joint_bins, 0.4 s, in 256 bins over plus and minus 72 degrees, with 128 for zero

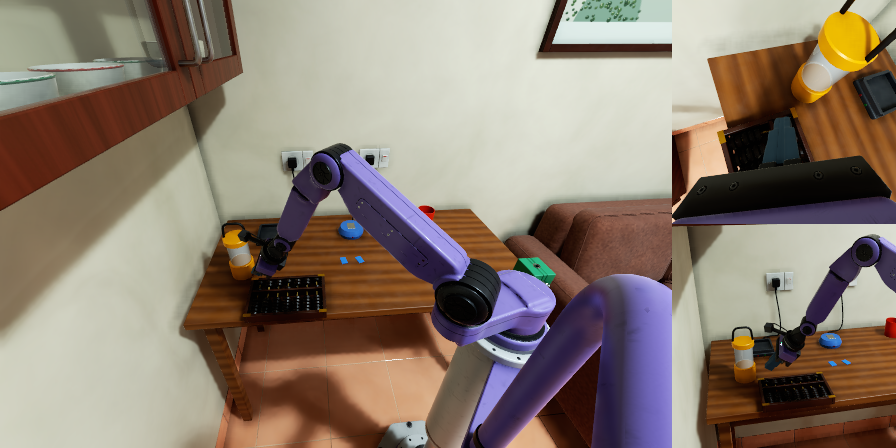R joints -59 56 56 96 160 10 -14, 606 157 114, 61 9 -79, 51 -80 30, 0. Camera 37 472 695, 53 -64 -56, -77 -64 0

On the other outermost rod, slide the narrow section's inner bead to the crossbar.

126 132 108 147 123 128 132 217
